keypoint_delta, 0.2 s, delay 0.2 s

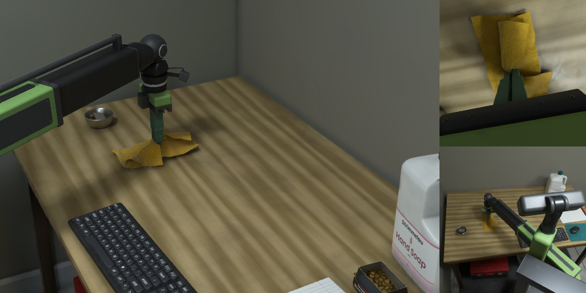R -180 903 1765, -1 100 2, 46 2 -89, 3. Camera 948, -1 47 88, 100 1 0

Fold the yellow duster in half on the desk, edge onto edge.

R498500504505500491500499499
